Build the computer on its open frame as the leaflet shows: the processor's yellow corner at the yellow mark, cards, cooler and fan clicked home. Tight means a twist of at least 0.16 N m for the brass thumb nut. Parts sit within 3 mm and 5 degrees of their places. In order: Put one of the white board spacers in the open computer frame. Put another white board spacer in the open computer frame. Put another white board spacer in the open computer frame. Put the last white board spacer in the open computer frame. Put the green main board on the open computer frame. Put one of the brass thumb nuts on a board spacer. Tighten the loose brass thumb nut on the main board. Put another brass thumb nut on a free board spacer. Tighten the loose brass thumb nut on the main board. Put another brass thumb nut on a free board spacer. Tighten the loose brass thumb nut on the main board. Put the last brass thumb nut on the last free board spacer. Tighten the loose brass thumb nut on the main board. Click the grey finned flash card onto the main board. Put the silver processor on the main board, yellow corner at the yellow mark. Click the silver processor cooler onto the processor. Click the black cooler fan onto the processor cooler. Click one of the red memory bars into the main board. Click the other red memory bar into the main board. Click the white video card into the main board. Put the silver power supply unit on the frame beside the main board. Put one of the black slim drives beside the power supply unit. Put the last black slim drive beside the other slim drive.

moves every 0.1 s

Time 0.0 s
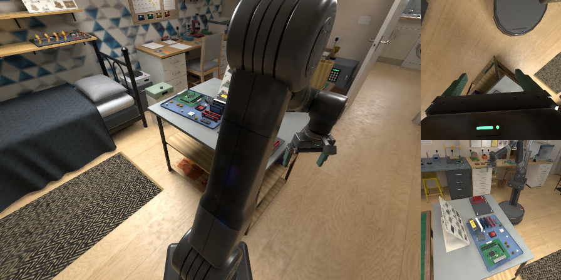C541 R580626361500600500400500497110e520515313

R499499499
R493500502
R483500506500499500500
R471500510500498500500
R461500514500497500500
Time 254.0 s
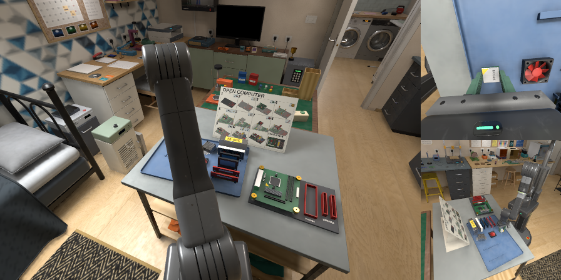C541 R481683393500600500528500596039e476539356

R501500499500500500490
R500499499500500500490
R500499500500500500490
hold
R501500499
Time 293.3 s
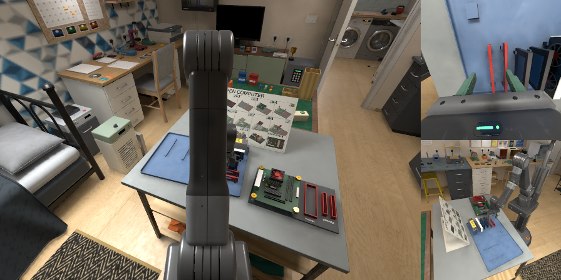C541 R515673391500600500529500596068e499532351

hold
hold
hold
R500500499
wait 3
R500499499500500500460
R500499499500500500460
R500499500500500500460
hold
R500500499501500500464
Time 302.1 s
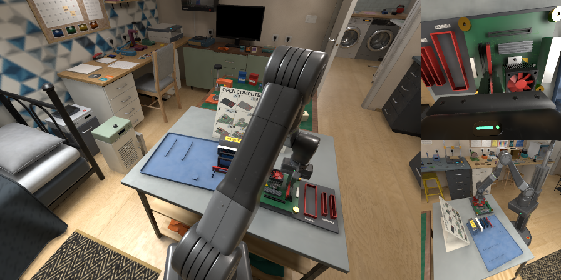C541 R585673375500600500408500539006e542538344

hold
hold
R499498499
R499499499
R499500499
hold
hold
R499500499500500500513
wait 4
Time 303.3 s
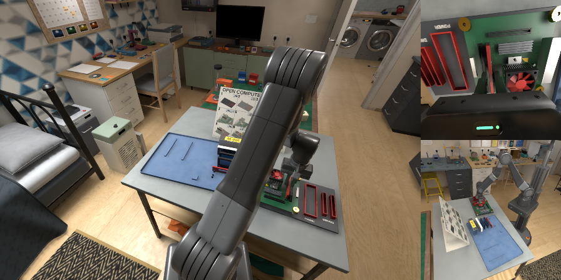C541 R585673375500600500408500539019e542538344

hold
hold
hold
R499488499
R498475500500501500500
R494465501500504499500
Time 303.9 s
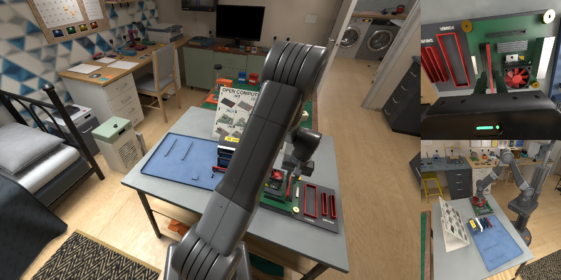C541 R585666375500600500408500540019e540535342

R486463504500508500500
R470468510500517500500
R456477515500527500500
R447490518500532500500
R444502519500534500500
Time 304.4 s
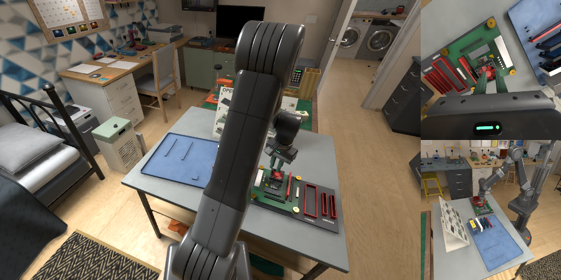C541 R565654383501600500434501575019e525526337

R443507520500535500500
R443507520500535501500
R443507519501535501500
R444508519501535500500
R444509519501535500500
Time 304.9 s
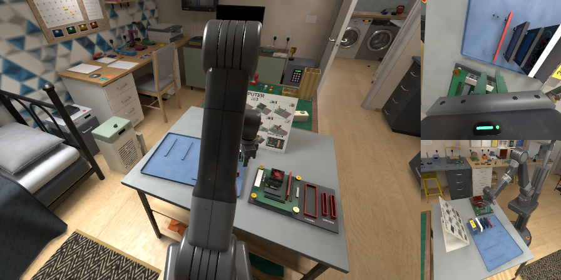C541 R534659393501600500494501600019e510526343

R447511519500533501500
R459520514500525501500
R474528509501517500500
R487527504501509500500
R495521501
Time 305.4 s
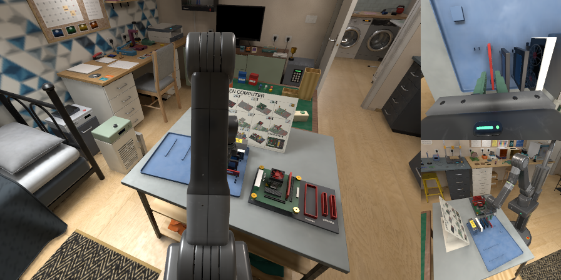C541 R518671399501600499529500596019e500533352

R499512499
hold
hold
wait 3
R501499500
hold
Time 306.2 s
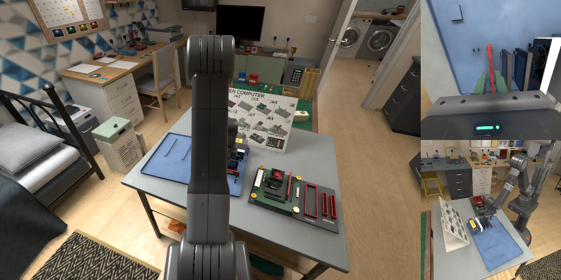C541 R518673399501600500528500596019e500535355

hold
hold
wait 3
R500507499
R501515499500500501500
R501515499
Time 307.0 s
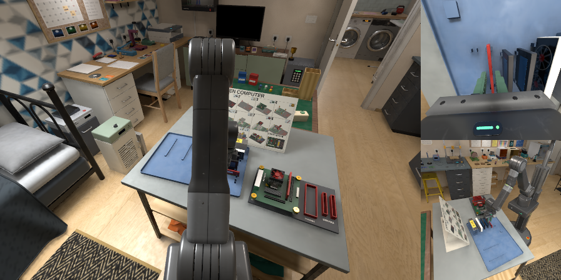C541 R518677399500600500528501596019e501537357

R500510499
R499504499
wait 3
R500500499500500500481
hold
hold
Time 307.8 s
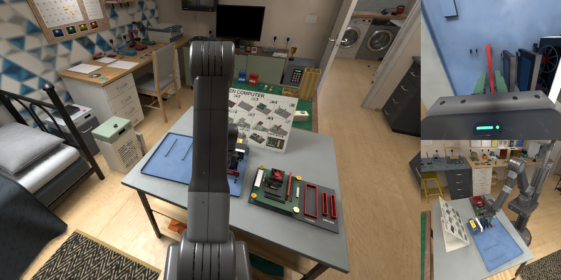C541 R518679399500600499528501596019e501539359

hold
hold
hold
hold
hold
R500489499
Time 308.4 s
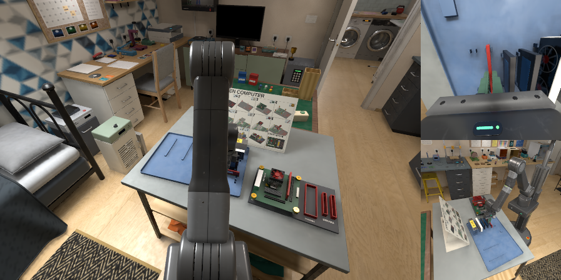C541 R518679399500600499528501596006e501539359

R500478499
R502468498500499500500
R507461497500496500500
R519458493500489500500
R532461488500481500500
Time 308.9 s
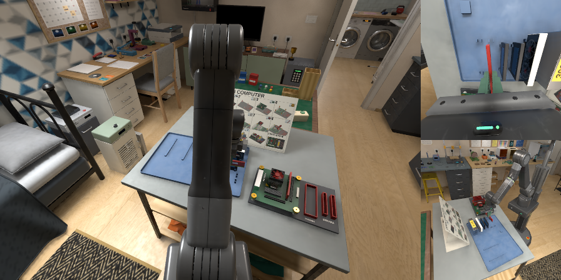C541 R524659397500600500517500599006e503528346

R544473483500474500500
R552485480500470500500
R555492479500468499500
R556494479500467499500
R555495479500467499500
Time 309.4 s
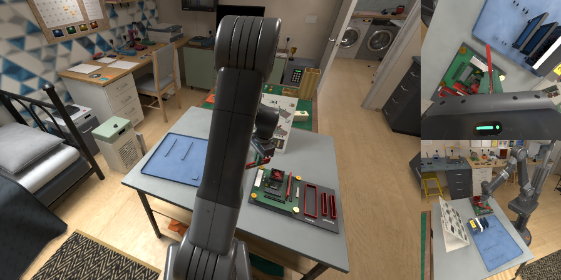C541 R553652387499600500459499591006e516524337

R556496479500467499500
R556496478500467499500
R555497479500468499500
R552505479499469499500
R547515482499472499500
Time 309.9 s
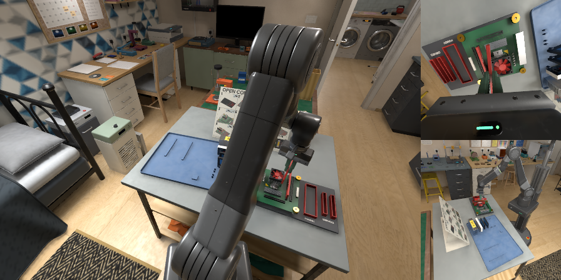C541 R580652377499600500418500557006e531527334

R533526488500480499500
R518532493500489499500
R507530496500495499500
R502522498500498500500
R499511499
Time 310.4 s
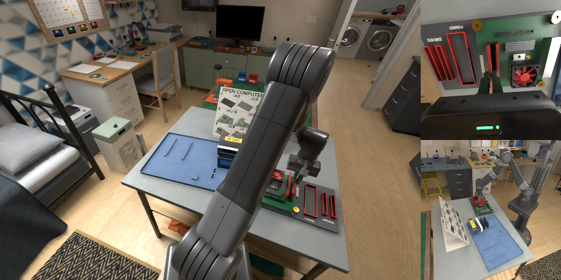C541 R590667373500600500408500538006e542535340

R499503500
hold
R499499499
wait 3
R498499499
hold
hold
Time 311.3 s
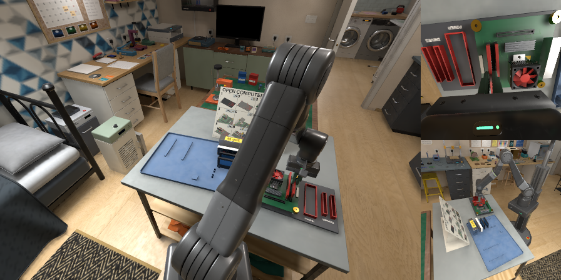C541 R589667373500600500408500539006e542536341

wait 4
R500501499
R500504499
R500504499
R499502499
R499502499
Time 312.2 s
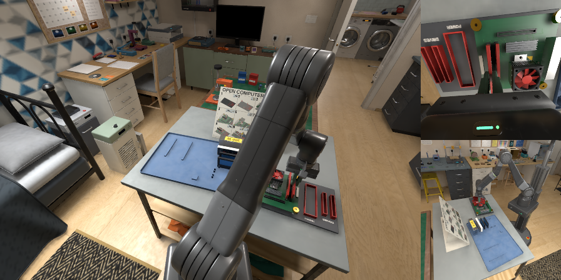C541 R590669373500600500408500539006e543537341

R499502499
R500502499
R499502499
R499503500
R499503500
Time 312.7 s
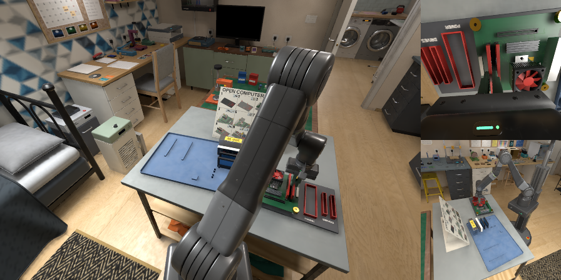C541 R590671373500600500408500539006e544538342

R499503499
R499503499
R499502499
hold
hold
R499503499
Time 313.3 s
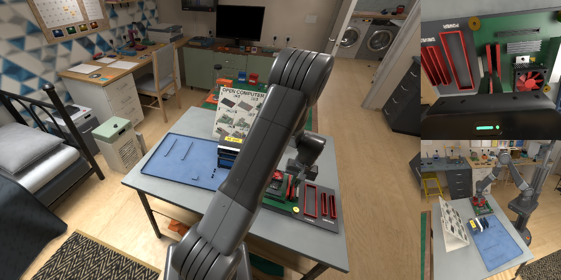C541 R590672373500600500408500539006e544539343

R499505499
R499508499
R499510499
R499510499500501500500
hold
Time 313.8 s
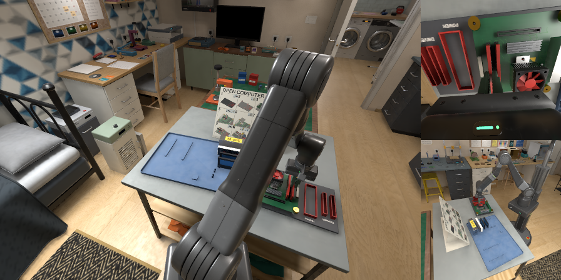C541 R590673374500600500408500539006e545539344

hold
R499507499
R499504499
R499501499
R499498499
R499497499
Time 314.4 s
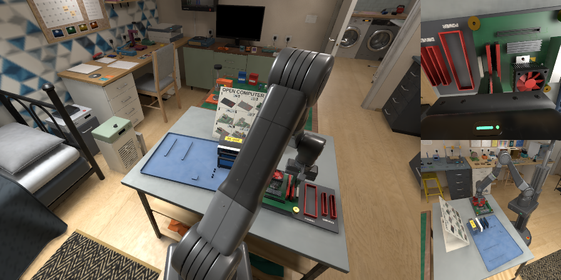C541 R590673373500600500408500539006e544539343

hold
hold
R500498498
R501499498
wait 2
R501499498500500500510
R501499498500500500504
hold
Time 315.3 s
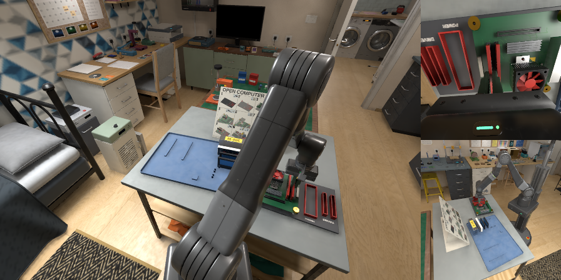C541 R590673373500600500408500539006e545539343

hold
hold
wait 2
R499499499
R498499499
hold
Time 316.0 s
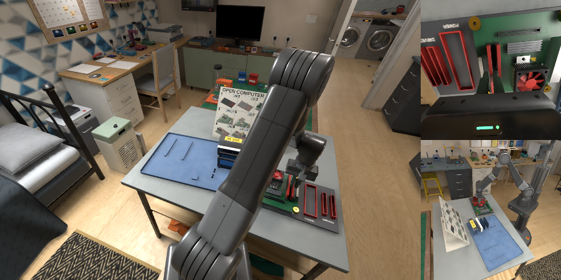C541 R590673373500600500408500539010e545539343

R499498499
R499497500
R499496500
R499495499
R499495499
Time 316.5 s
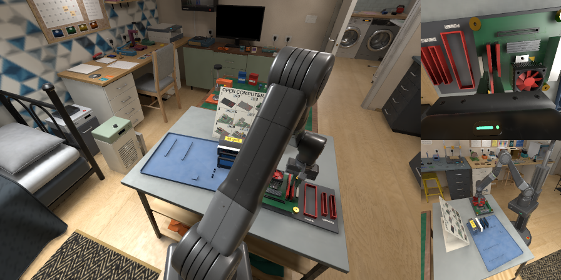C541 R590671373500600500408500539010e544538342

R499495499
R499495499
R499495499
R499495499
R499494500
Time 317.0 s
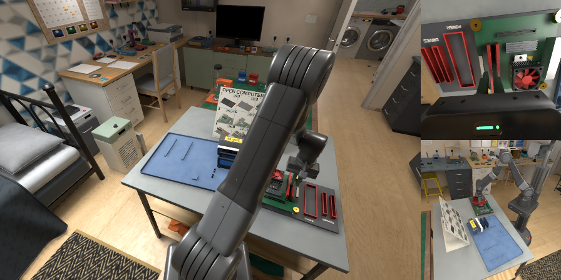C541 R590669373500600500408500539010e543537341

R499494500
R499496499
hold
hold
hold
R498489500500501500500
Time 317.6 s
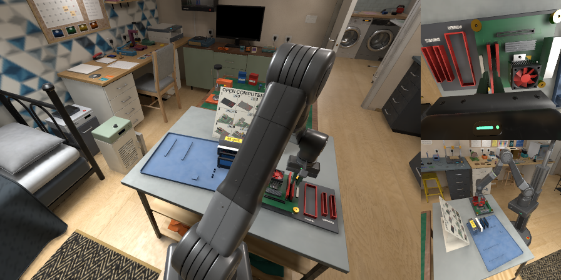C541 R590668373500600500408500539010e542536341

R496480502500503500500
R486478510500509499500
R475481520500515500500
R464489529500522500500
R457496535500528500500
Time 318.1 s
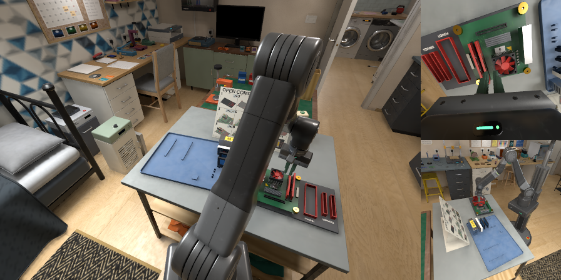C541 R580659381500600500419500559010e533531340

R454500537500530500500
R454500538501530500500
R453499538501531500500
R453499538501531500500
R453499538501530501500
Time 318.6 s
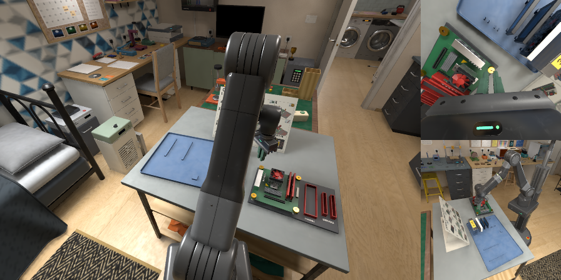C541 R555659403501600500464500593010e519533349

R453499537500530501500
R454499537500531500500
R456500536501530500500
R461503531501525501500
R469506524501520501500
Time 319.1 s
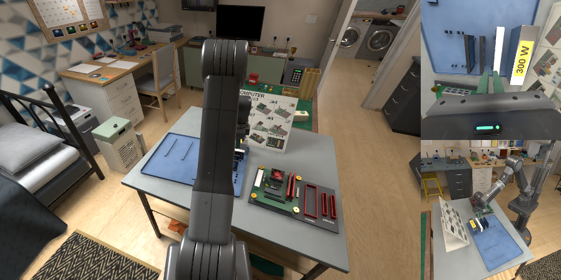C541 R531659422500600500517500598010e507538358

R481512515501513500500
R491515506500506500500
R498511501
hold
hold
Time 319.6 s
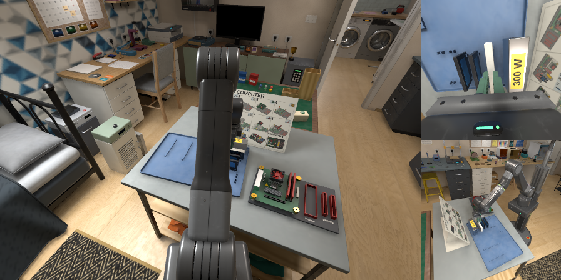C541 R526665426500600500530500596010e504542363

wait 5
R500499499500500500520
hold
hold
R500500499
hold
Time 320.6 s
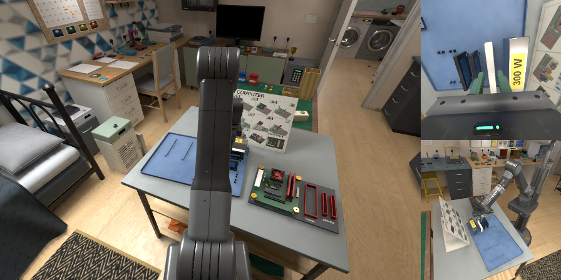C541 R526665426500600500529500596030e504542363

hold
R500499499
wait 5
R500510500501499500500
R501520500
R501521499
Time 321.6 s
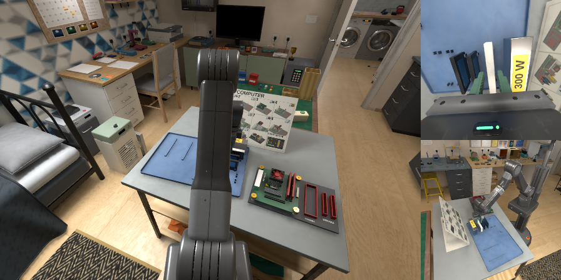C541 R526669427500600500529500596030e505545365

R500515499
R500508499
R500502499
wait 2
R500499499500500500470
hold
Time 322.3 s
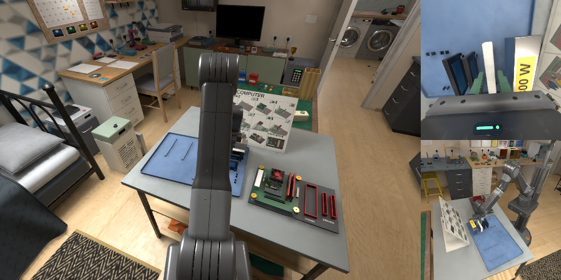C541 R526674427500600500529500596030e505547367

hold
hold
hold
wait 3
R499490500
R500478499
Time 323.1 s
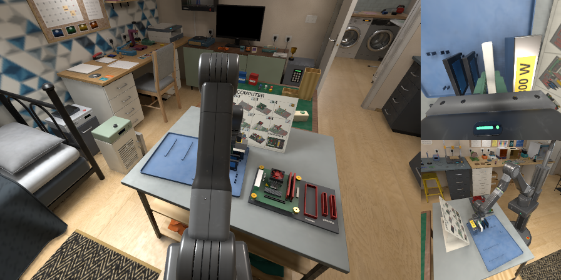C541 R526673426500600500529500596018e505546366

R500466498
R502458495
R509454485
R516457473500501500500
R523470461500502500500
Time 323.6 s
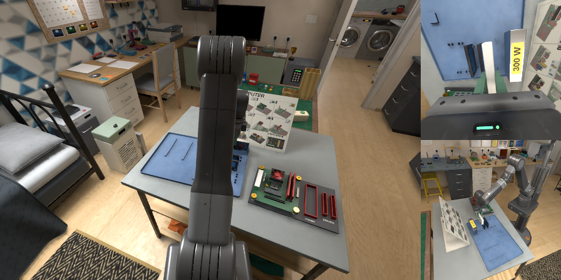C541 R530651420500600501529499596018e506533353

R528485452500502500500
R531495448499502500500
R531498448499503500500
R531499448
R531499447500502500500
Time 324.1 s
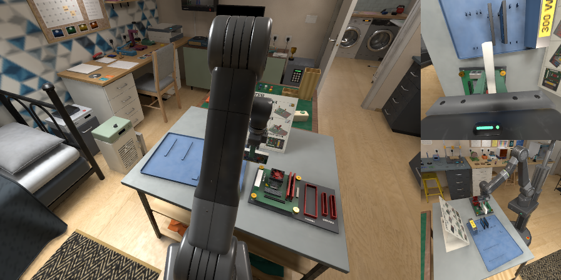C541 R547648393500600500533500594018e513524337

R531499447500503499500
R531499448500503499500
R530503449
R528508452499502500500
R521519464
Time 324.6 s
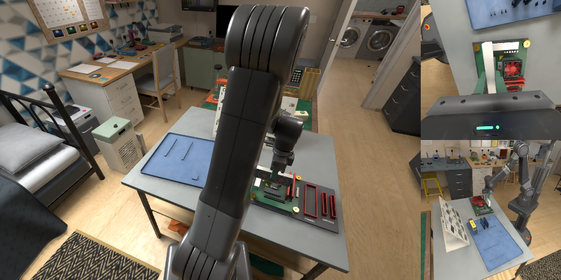C541 R563650366500600501537499593018e521519325

R513528478
R506528490
R502521496500501499500
R500511498
R499503499
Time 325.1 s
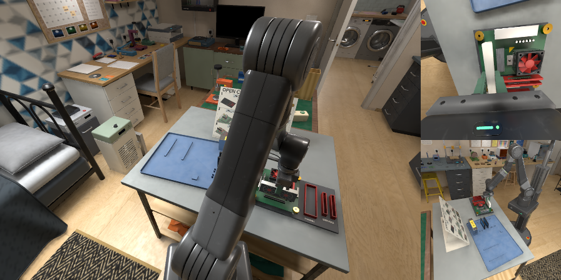C541 R567662360500600500539500592018e528524331

hold
hold
hold
hold
R499498500
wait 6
R499505499
R499509499
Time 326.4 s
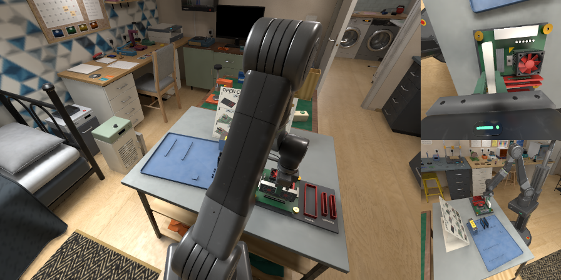C541 R567663360500600500539500592018e529525332

R499508499
R499505499
R499504499
R499504500
hold
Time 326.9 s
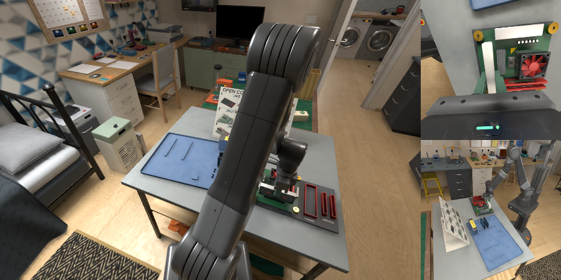C541 R567666360500600500539500592018e530526334

hold
hold
R499505500
R499509500
R499511500
R499512500
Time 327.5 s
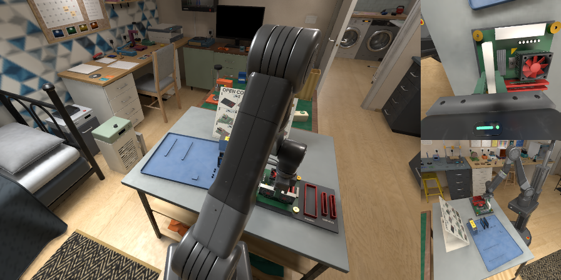C541 R567668360500600500539500592018e531527336

R499510500
hold
hold
R499508499
R499505499
R499501499
